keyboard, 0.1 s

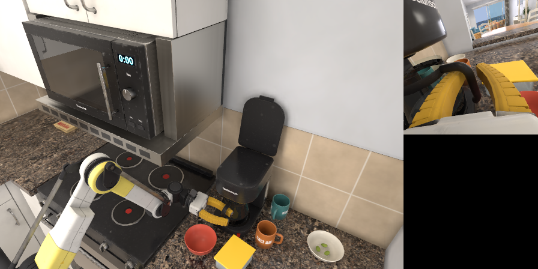R 116 889 696, 89 11 -45, -46 7 -88, 24. Camera 1015, 0 56 83, 100 0 0

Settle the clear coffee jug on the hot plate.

> a3 w2 x1
